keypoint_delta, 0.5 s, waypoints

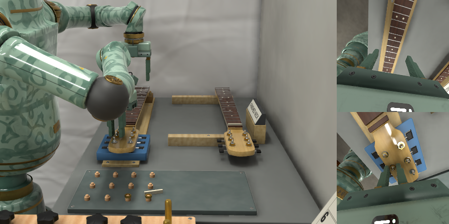R -147 415 1181, 0 100 0, 95 0 -30, 20. L -116 328 1500, 0 100 0, 100 0 -3, 75. Base. Camera 469, 0 29 96, 100 1 0

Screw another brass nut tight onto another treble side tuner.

R500500499507501464493501538 L500500500
